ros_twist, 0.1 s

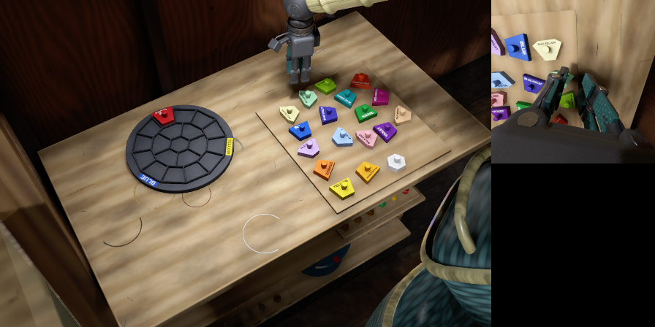R 814 -360 104, 0 0 -100, 88 -47 0, 28. Base. Camera 37 391 1188, 47 -34 -81, -63 -78 -4

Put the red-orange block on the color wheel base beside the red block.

twist: {linear: {x: -0.109, y: -0.201, z: -0.010}, angular: {x: 0.04, y: -0.06, z: 0.16}}
gripper: {position: 0.028}
cmd_vel: {linear: {x: 0.000, y: 0.000}, angular: {z: 0.00}}
